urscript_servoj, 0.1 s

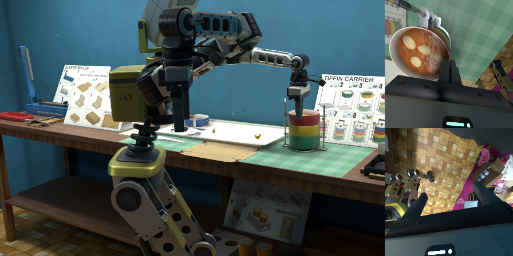R joints 118 12 69 104 60 96 58, 160 -554 1116, 0 0 -100, 0 -100 0, 110. L joints 99 47 -105 79 -83 83 5, 520 298 927, 0 1 -100, -44 -90 -1, 4. Torso joints 390. Base. Camera 279 -1590 1349, -9 97 -23, 100 8 -5
servoj([2.0676, 0.2130, 1.2112, 1.8082, 1.0405, 1.6704, 1.0041]) # right
rq_move(0) # right
servoj([1.7205, 0.8206, -1.8344, 1.3869, -1.4508, 1.4471, 0.0845]) # left
rq_move(247) # left
set_torso([0.390])
set_base([0.000, 0.000, 0.0000])

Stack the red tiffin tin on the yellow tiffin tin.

servoj([1.7187, 0.8207, -1.8346, 1.3870, -1.4518, 1.4453, 0.0846]) # left
rq_move(210) # left
